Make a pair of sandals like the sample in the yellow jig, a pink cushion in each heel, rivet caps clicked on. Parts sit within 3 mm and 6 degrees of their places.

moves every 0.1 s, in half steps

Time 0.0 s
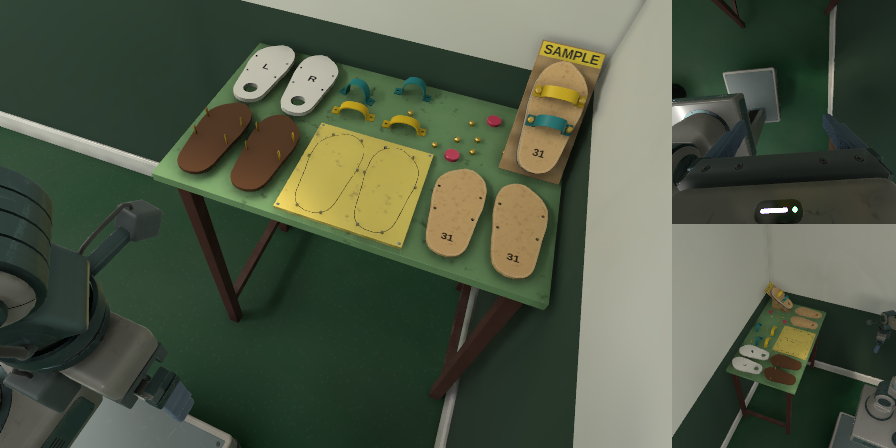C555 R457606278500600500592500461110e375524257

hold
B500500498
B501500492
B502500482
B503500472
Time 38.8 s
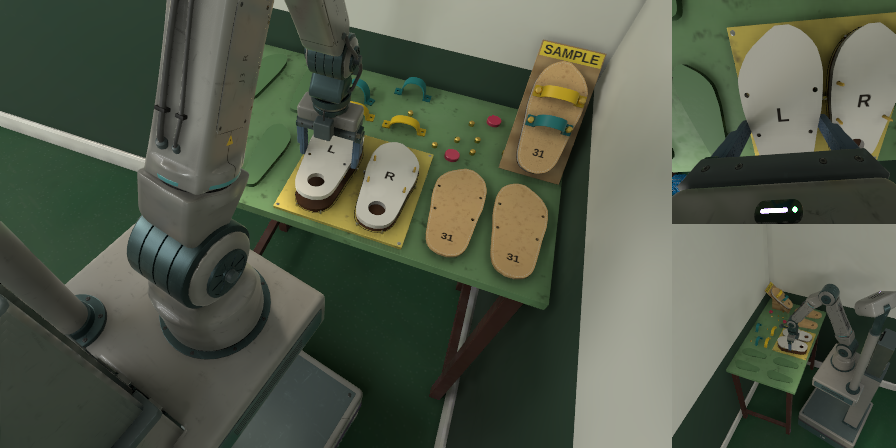C555 R504663405500600499594500466097e484532359

R500520500
R498522500
R500522500
R500520500
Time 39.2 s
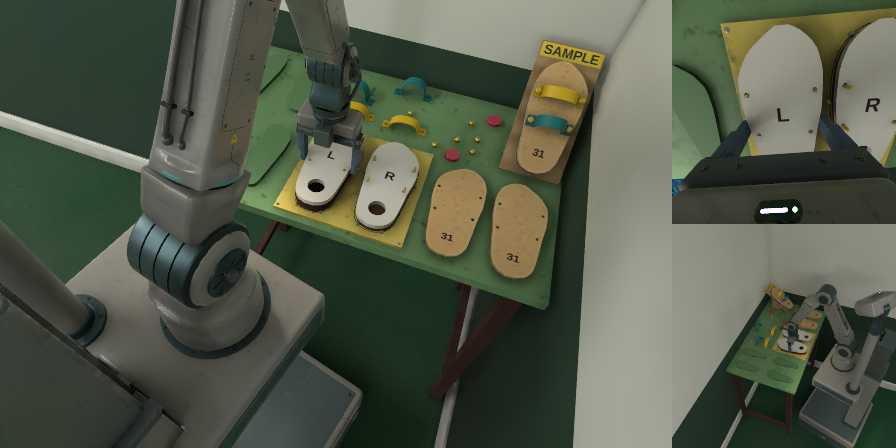C555 R504667406500600499594500467097e485534362

R500520498
hold
R500504500
hold
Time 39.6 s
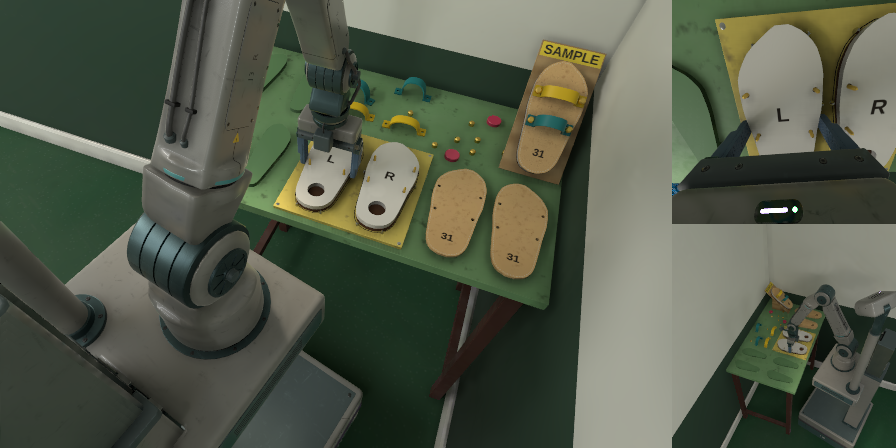C555 R504670405500600500594500467097e486535364

hold
R502500500500500502510
R502500500500502500507
R500500500
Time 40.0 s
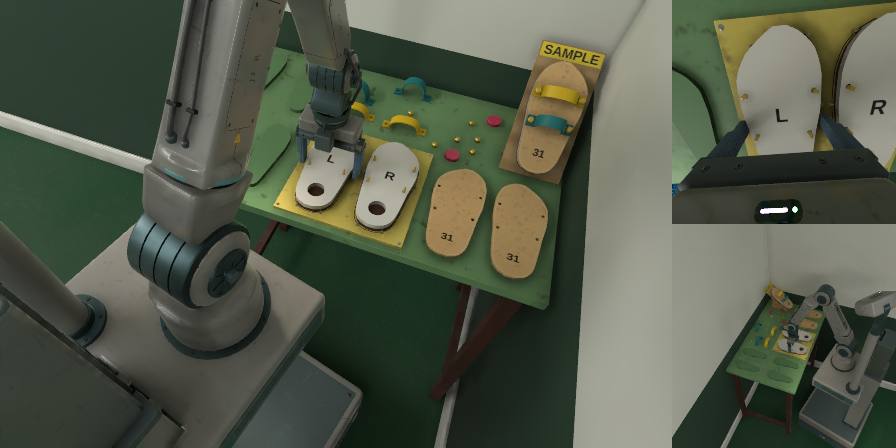C555 R504670405500600500594500466104e487535364

R498500500500500500500
hold
hold
hold
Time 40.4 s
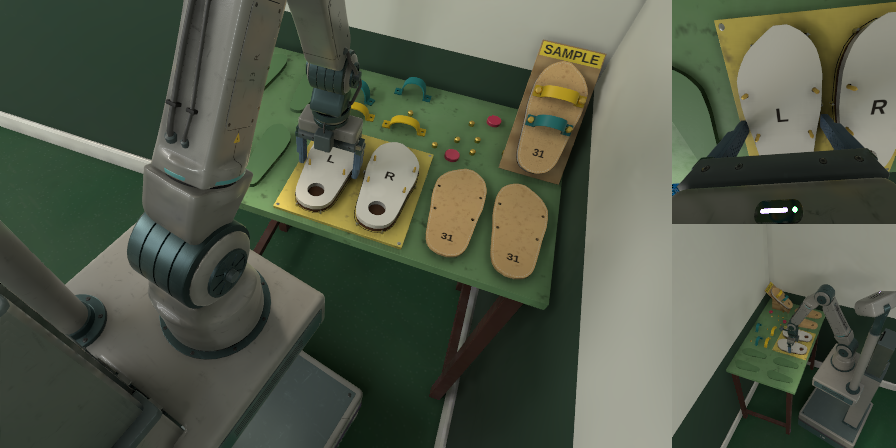C555 R504670405500600500594500466104e487535364

R500478500
R502458500
R514446502500494500500
R532452506500488500500
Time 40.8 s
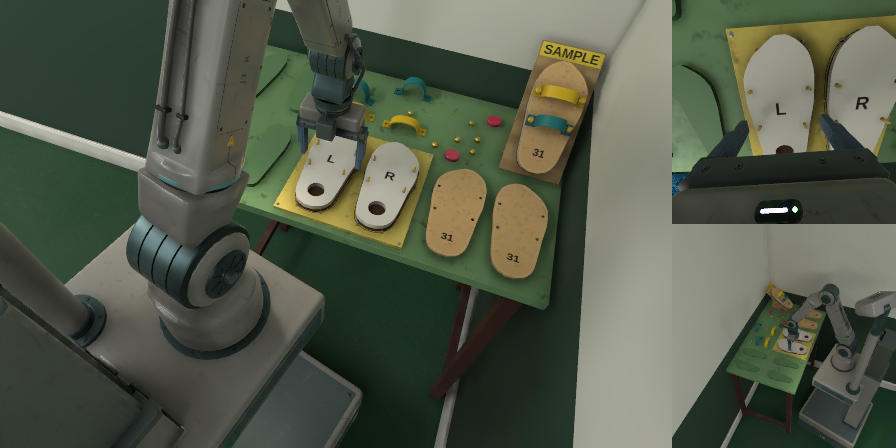C555 R505661406500600500595500469104e485532359

R566470514500478500500
R596488521500468500460
R614502525500462500460
R616506525500462500460
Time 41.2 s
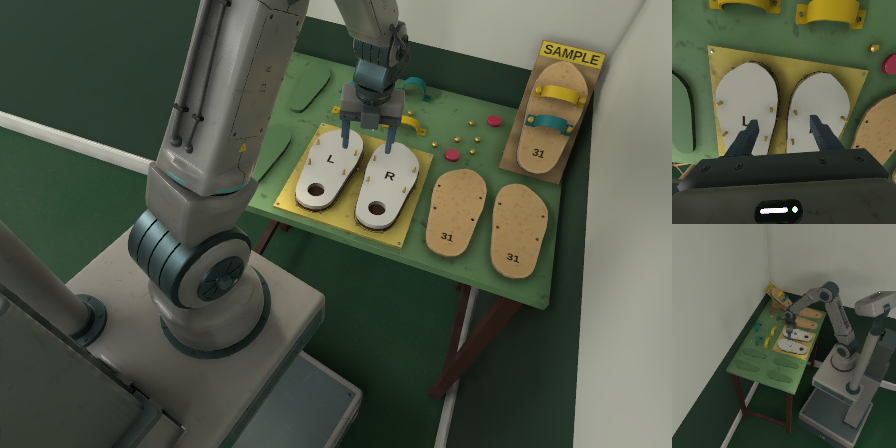C555 R525659410499600500600500491064e493534358

R614508525500464500472
R614510525500462500500
R614514525500462500500
R614516525502462498500
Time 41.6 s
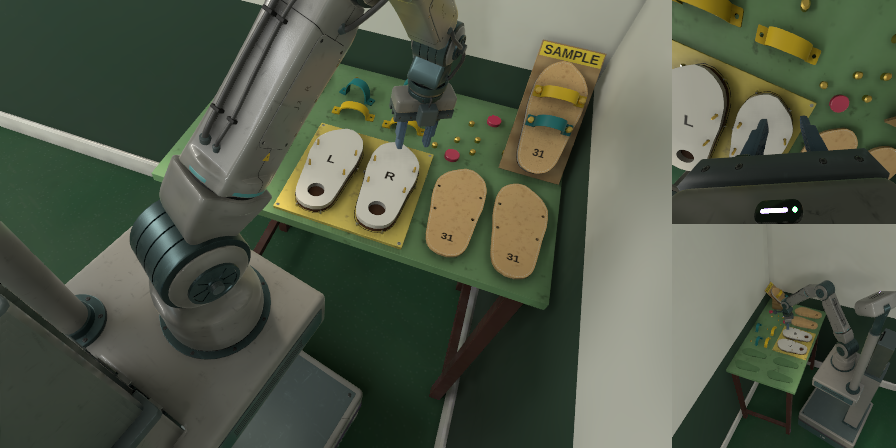C555 R546661414499600499599501514045e508543361

R612520525502462498500
R608522523502464498500
R582526518500472500500
R552524512500482500500
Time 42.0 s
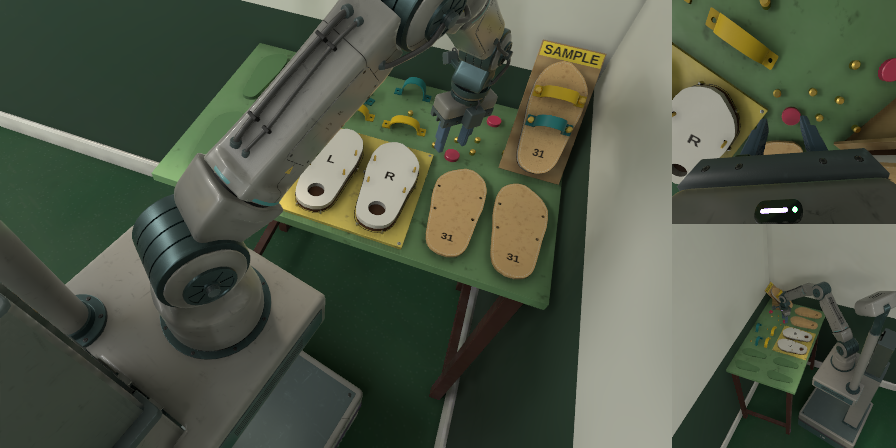C555 R568666419499600499592501540045e522556363

R524516506500490498500
hold
hold
hold
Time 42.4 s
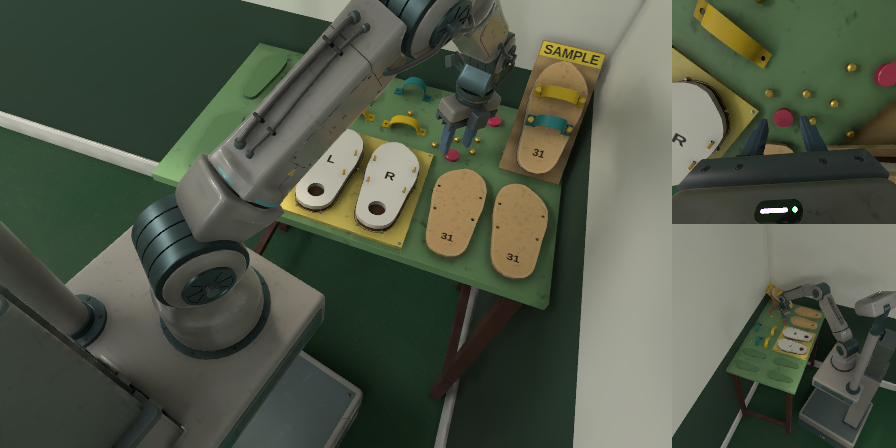C555 R570668419500600499591500542045e524558364

hold
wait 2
R500506498
R500516498
R500526498
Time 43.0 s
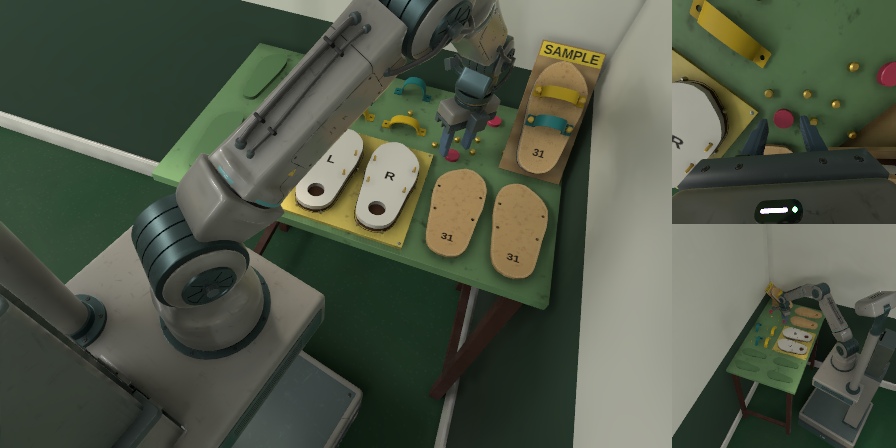C555 R570670419500600500591500542045e524559364

R500528500
R500520500
hold
hold
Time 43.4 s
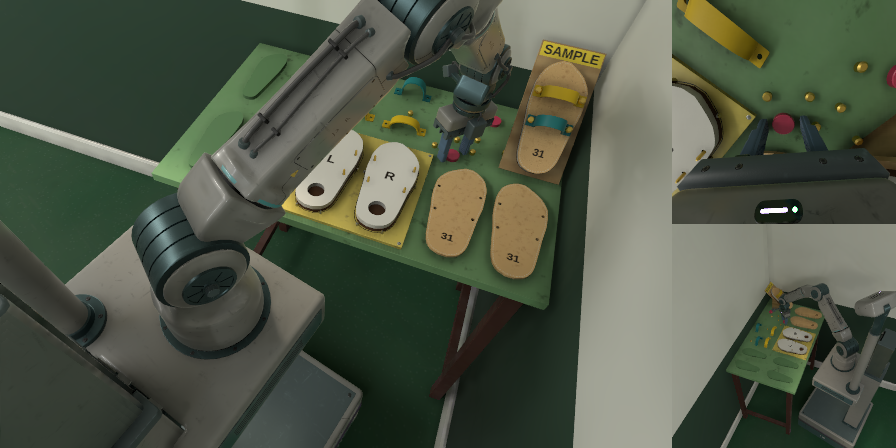C555 R570673419500600499591500542045e525561365

R498498500502500500479
hold
hold
R500500500
R500500500500500500492
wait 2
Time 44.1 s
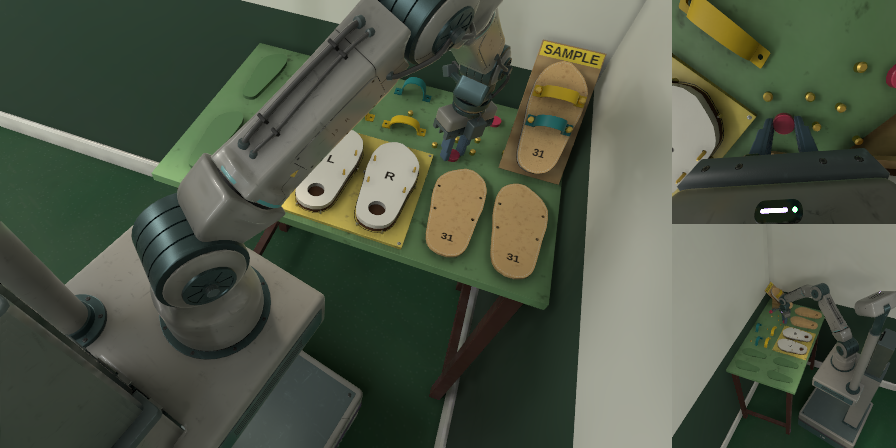C555 R570673419500600500591500542029e525561365

R498482498
R490464490
R466450468
R444450446
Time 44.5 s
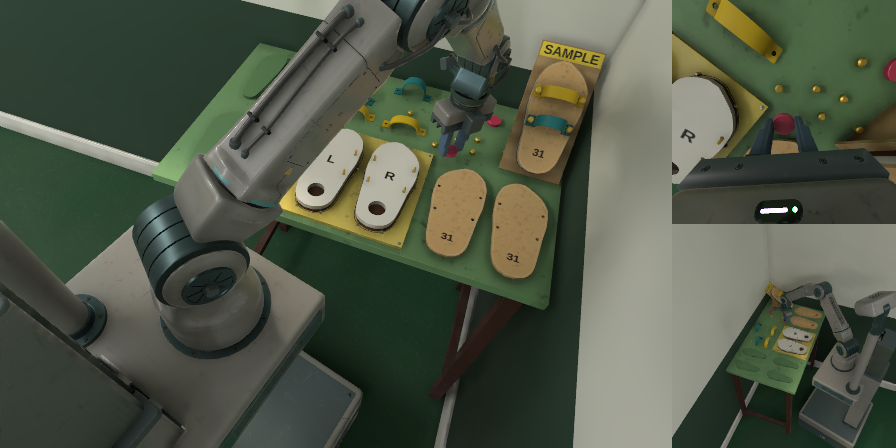C555 R566666415500600501591499542029e522555362

R428456432
R422466426
R418476424498500502500
R418482424
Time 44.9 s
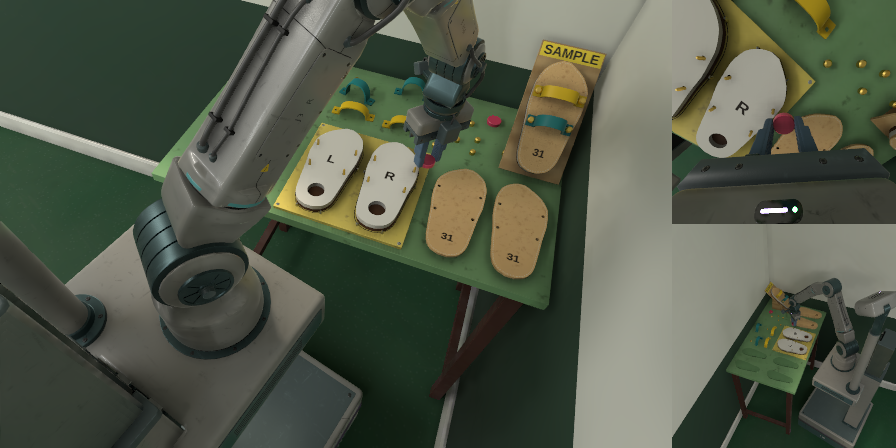C555 R550659400500600500591500542029e510541351

R418490424
R418496422
R420506422
R424516428
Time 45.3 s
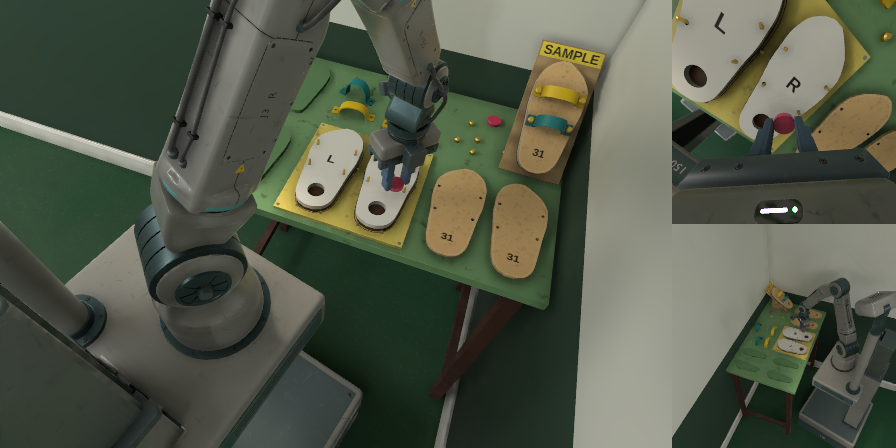C555 R533659384500600500591500542029e499531343

R446526450
R470530472
R488522490
hold
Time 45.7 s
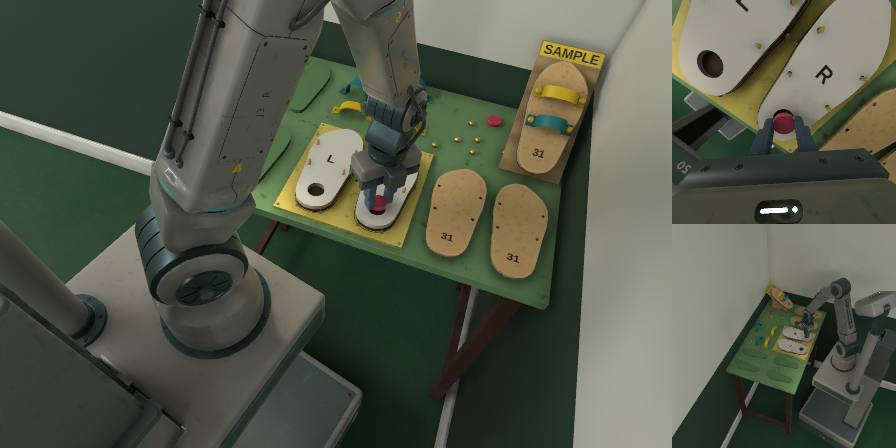C555 R527664378500600500591500542029e497530342

hold
hold
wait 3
R500508500
R500514498
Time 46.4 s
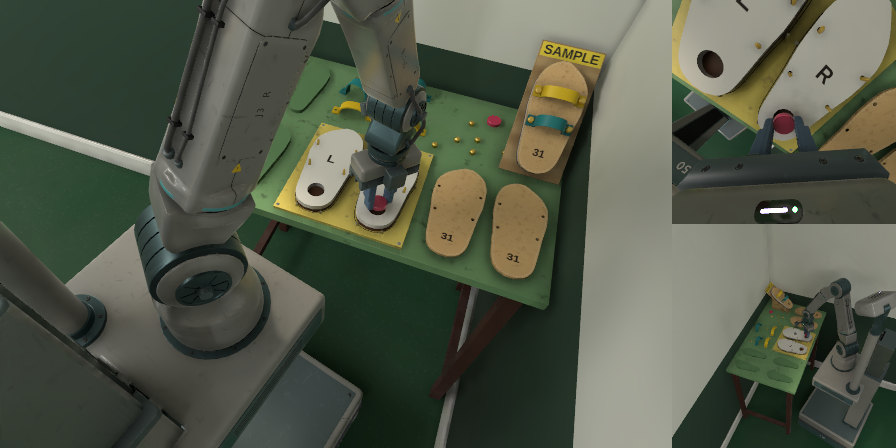C555 R527664378500600500591500542029e497531342

R500518498
R500516500
hold
hold
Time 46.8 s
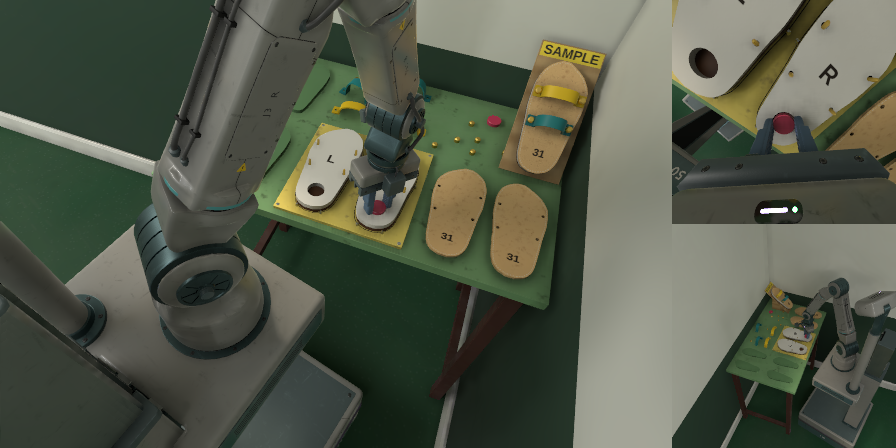C555 R527667378500600500591500542029e499532344

R500500500
hold
R500500500500502500510
hold
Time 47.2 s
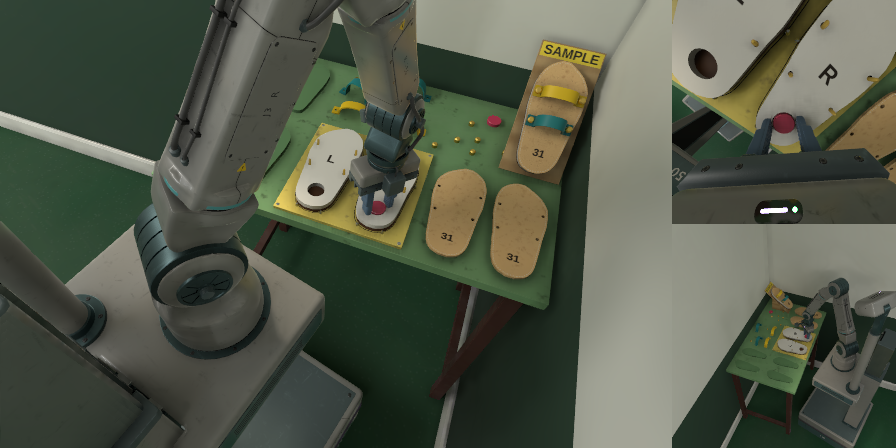C555 R527667378500600500591500541039e499532344

hold
hold
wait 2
R500484500500502500500
R504468504500506498500
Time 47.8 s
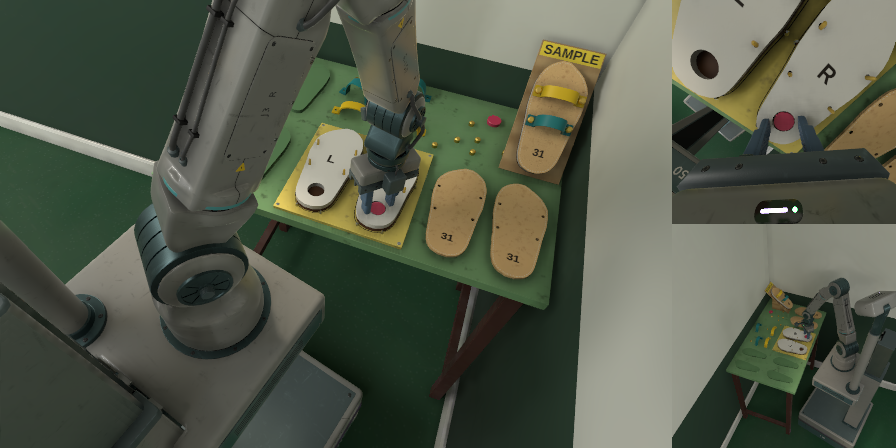C555 R527665378500600500591500540039e499532344

R516462518500518496500
R528466532500530494506
R540474542500536494500
R542480544502538494500
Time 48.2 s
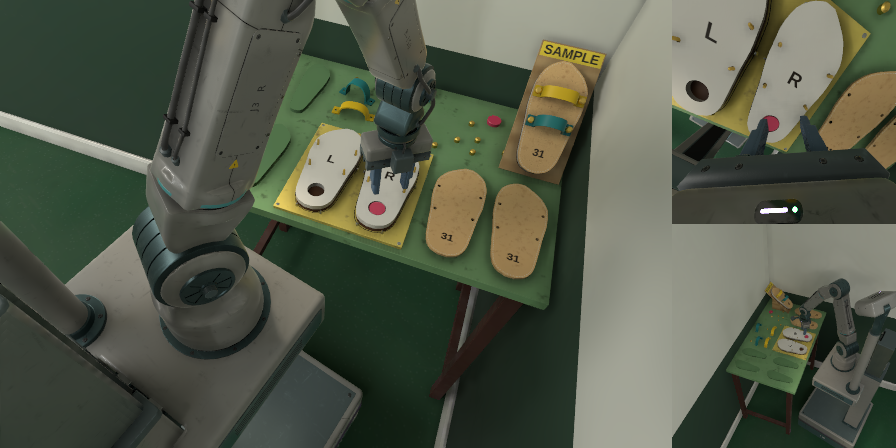C555 R533659385504600500598496520045e495530344

R544484548502538494500
R546486548502538494500
R546490548502538492500
R546492546502538492500
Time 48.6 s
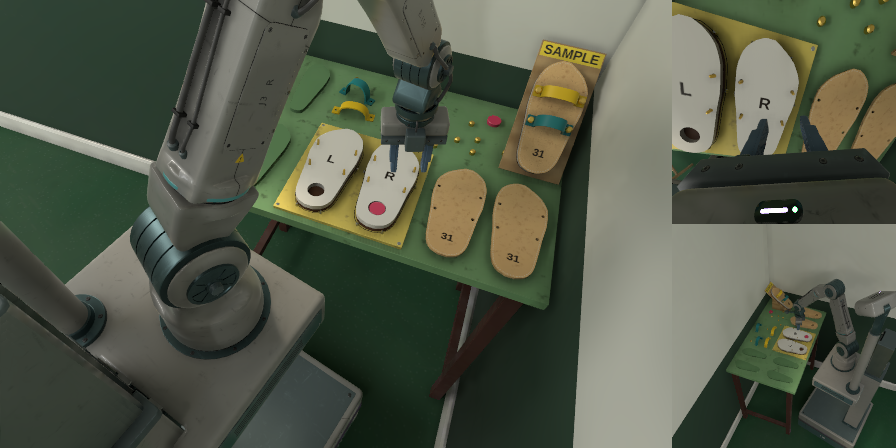C555 R542656395509600499599491493045e497533350

R544492548502536492500
R544494548504536494500e516518528
R544496546504536494500
R546496546504538492500
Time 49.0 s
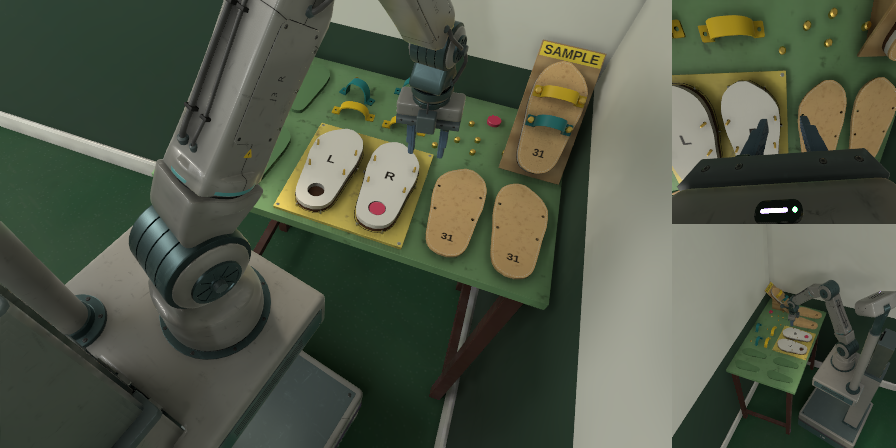C555 R552655404513599499594488467045e500537357

R546496548506536492500
R544498548506536492500
R548498546506536492500
R546498548506536492500
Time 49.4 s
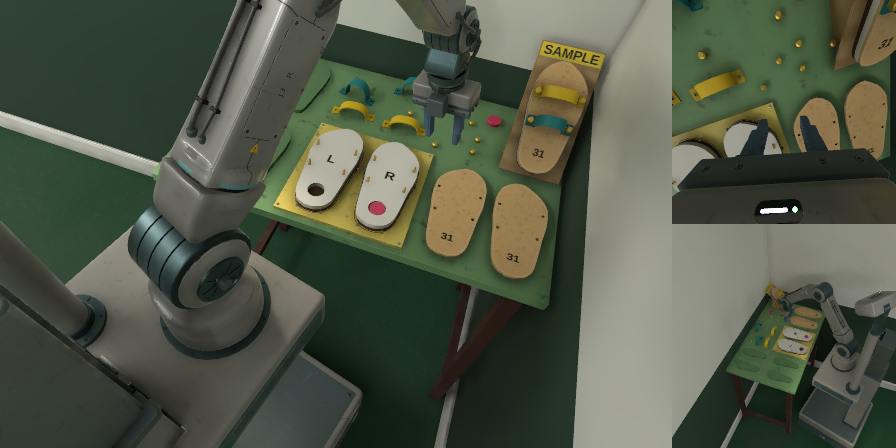C555 R561654414518598498581484443045e502542365

R546500546506536492500
R546502546508536492500
R546502546508536492500
R546502546508536492500
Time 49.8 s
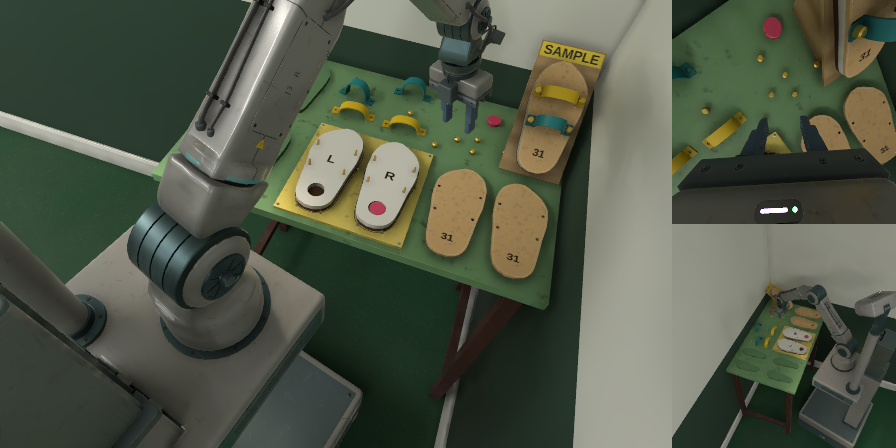C555 R571655424523597498562484423045e504548373

R548504546508536492500
R548506546508536492500
R548508544510536492500
R546510544510536492500
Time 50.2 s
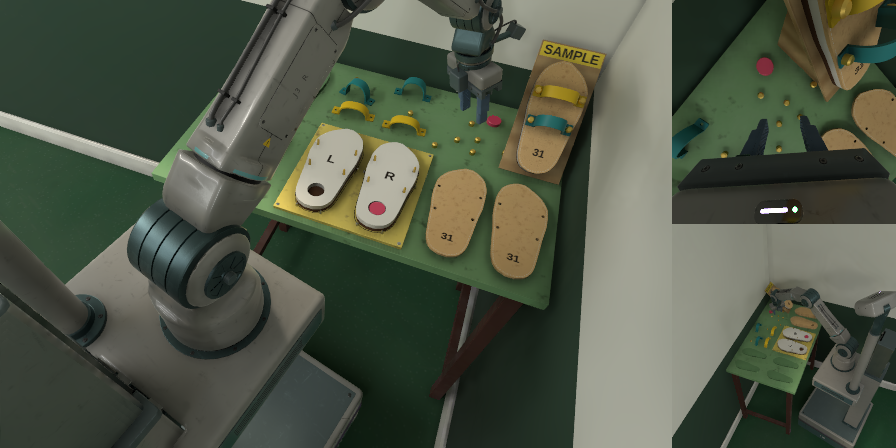C555 R579656432527596497542486411045e506557381

R548512542510536492500
R548514544510536492500
R548518542512536492500
R548522540512534492500
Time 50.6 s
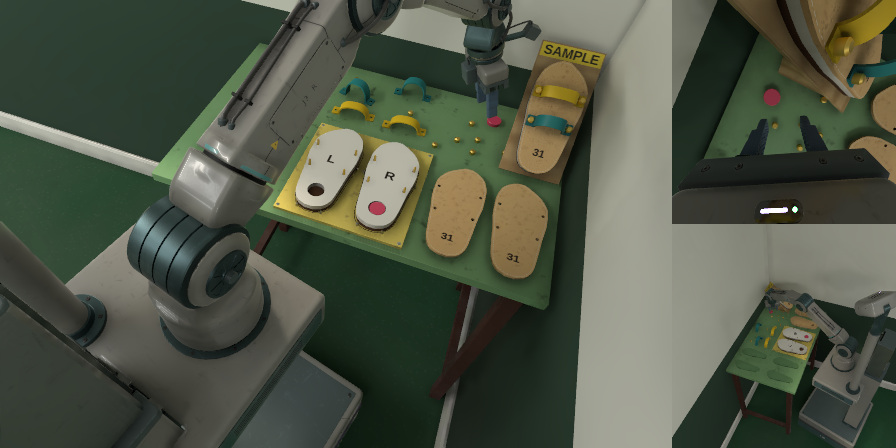C555 R590659442531595497514492401045e510569389

R546528534512534492500
R544534528512534492500
R532532516510526494500
R520526508506516496500
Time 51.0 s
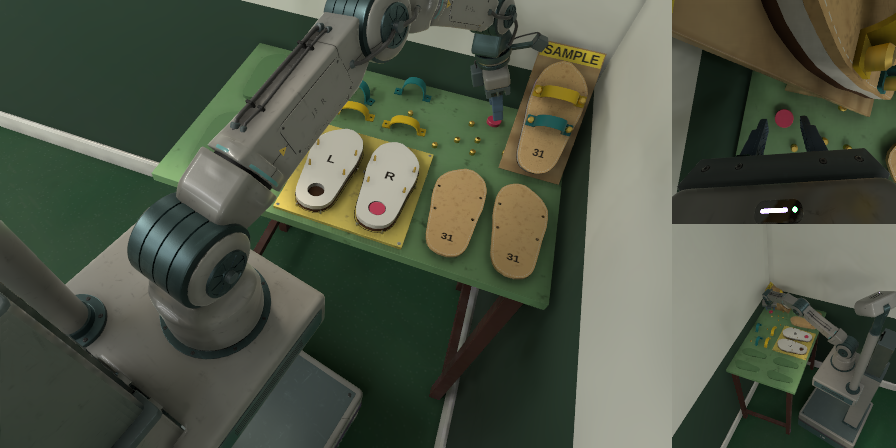C555 R598666447535594496493499400045e514583394

R508514502504508496500
hold
hold
hold
hold
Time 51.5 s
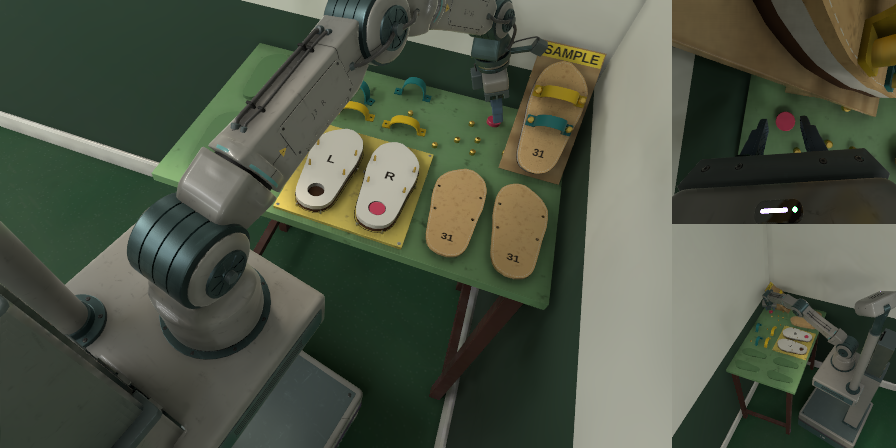C555 R599667447536593497490500400045e514584394

hold
hold
R504508498
R506516496
R510524496
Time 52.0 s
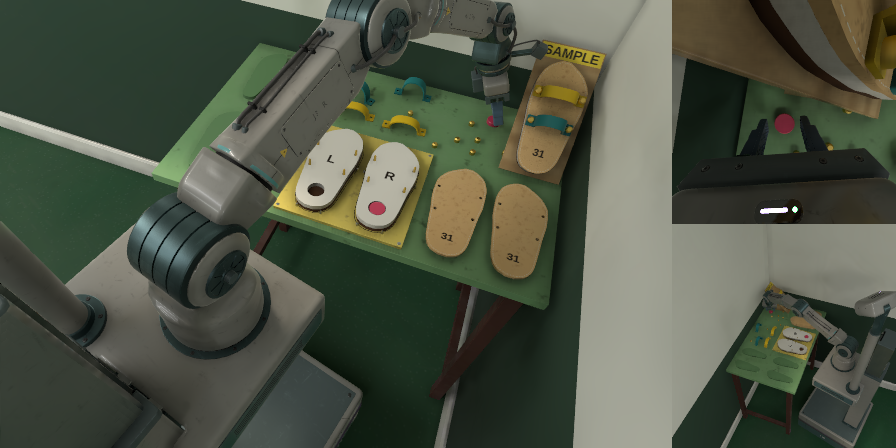C555 R599669447536593497490500400045e515585394

R510526498
R508520498
hold
hold
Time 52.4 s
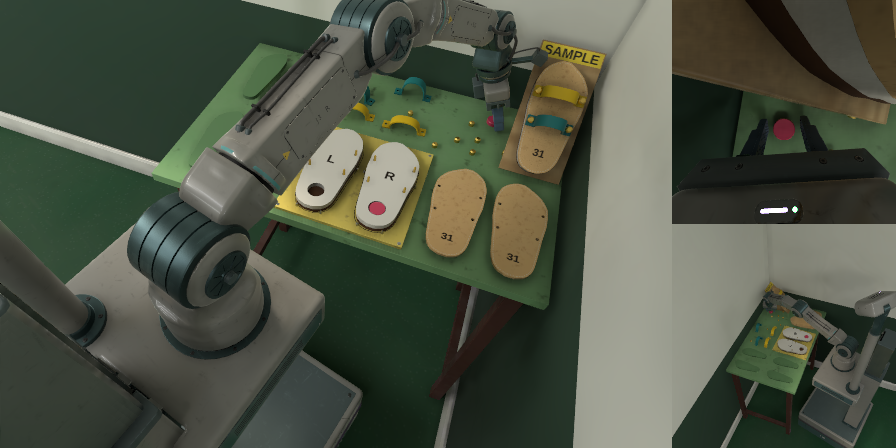C555 R601672446536593497490500400045e516588394

R498498500500500500479
hold
R500500500
hold
hold
R500500500500500500491
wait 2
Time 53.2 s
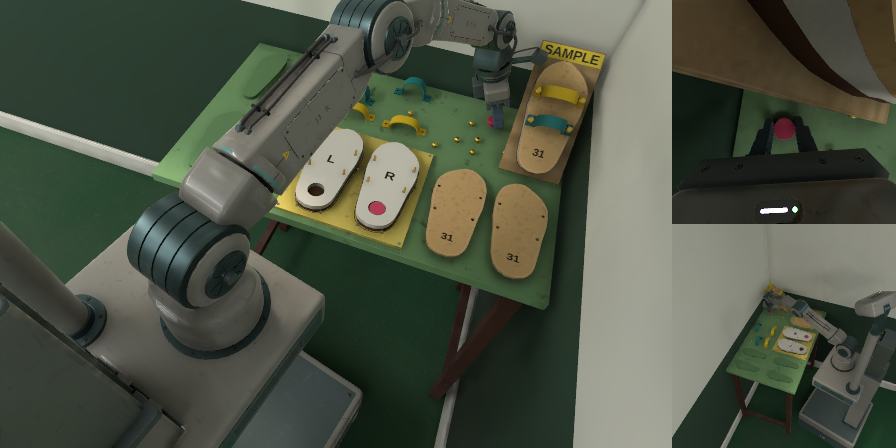C555 R601672447536593497490500400029e516588394

R488484496
R472468492500502502500
R442456476500504500500
R414462458500506500500
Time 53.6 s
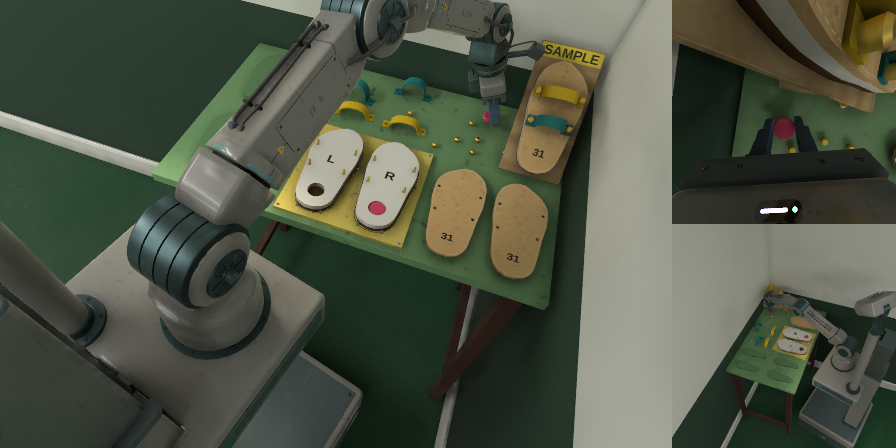C555 R595667444536593496489500401029e511579394

R398468443498508500500
R396474439498508502500
R398480439498508502500
R396482439500508502500
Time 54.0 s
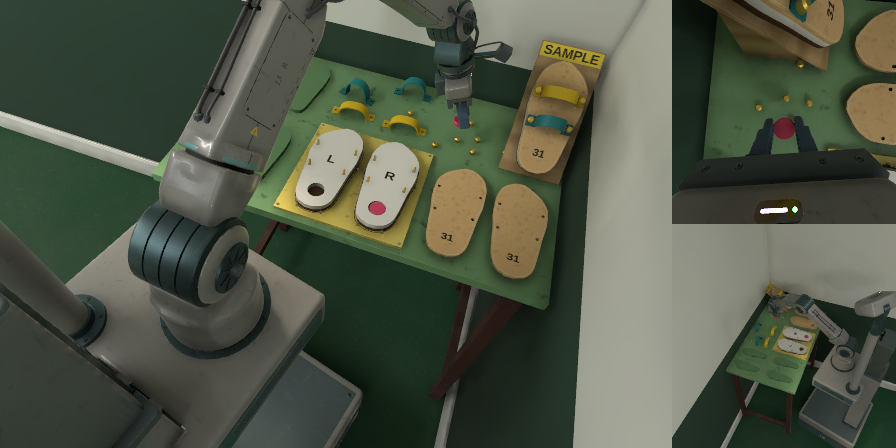C555 R574662433535593495484500401029e495559390

R396486439500508500500
R398488437498508500500
R398490437498508502500
R396490439498508502500
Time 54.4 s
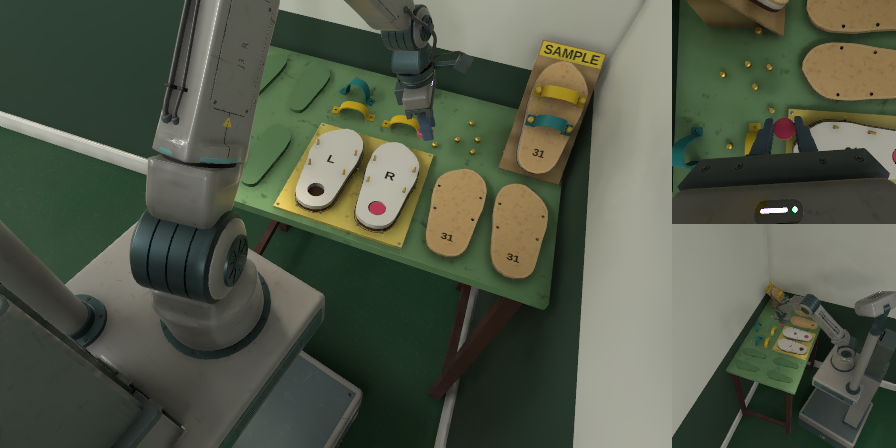C555 R553659420535593493479500402029e479546383

R396492437498508500500
R396494439500508500500
R398496437500508500500e440462454
R398498437498508502500
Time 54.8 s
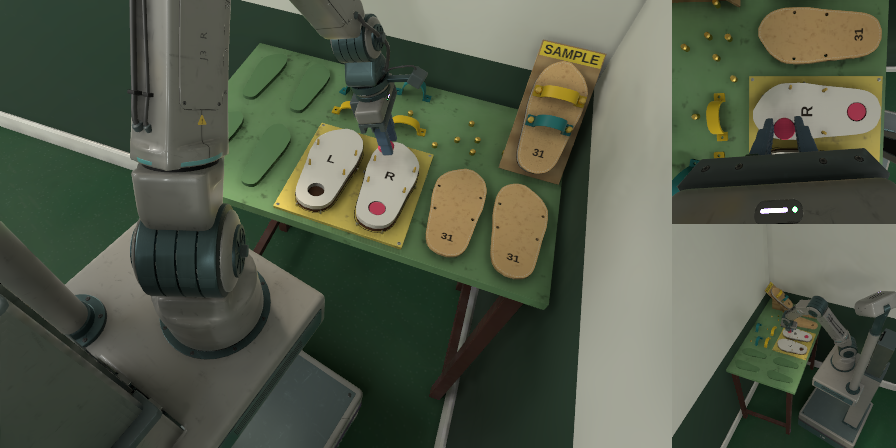C555 R531657408535593491473501404029e465537375

R398502437498508502500
R398504437498508500500
R398510437500508500500
R404516441500508500500
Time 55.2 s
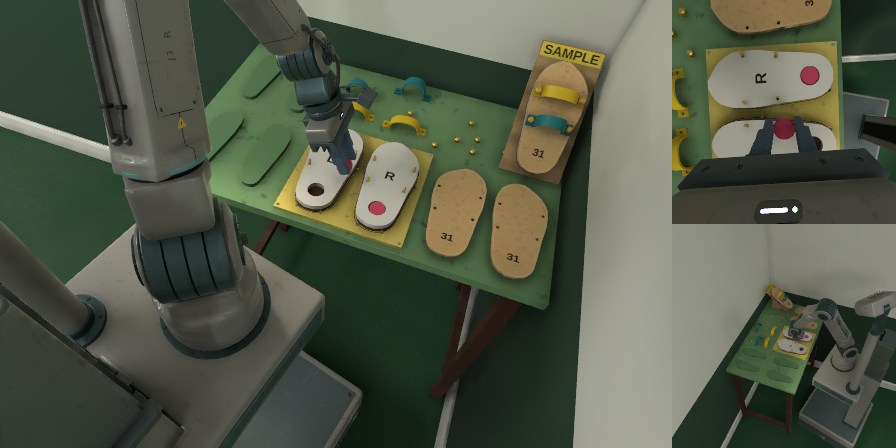C555 R510658395534593489468500405029e454532365

R428524456
R456528474498504500500
R482520488
hold
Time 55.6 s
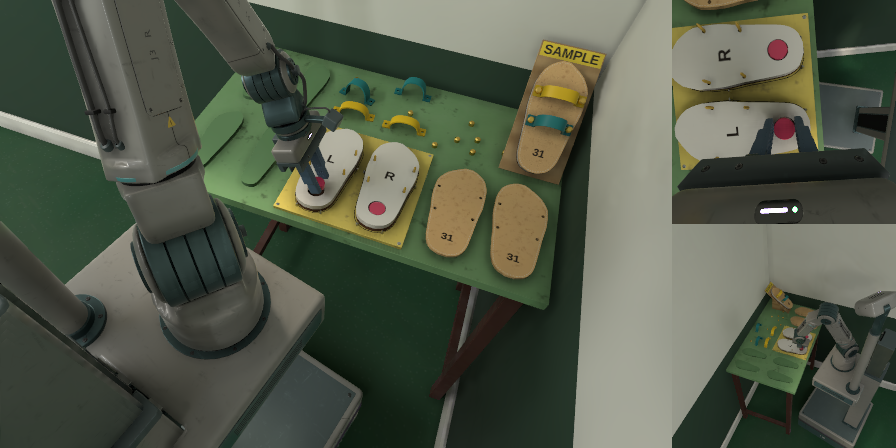C555 R499663388534593487465500406029e447532365

hold
hold
hold
R500500500
hold
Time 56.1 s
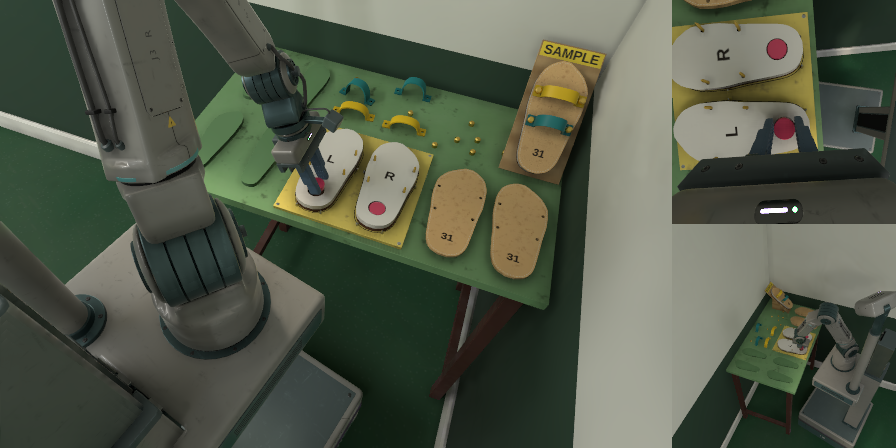C555 R499663388534593487465500406029e447532364

hold
R500506502
R498512502
R500516502
R500514500
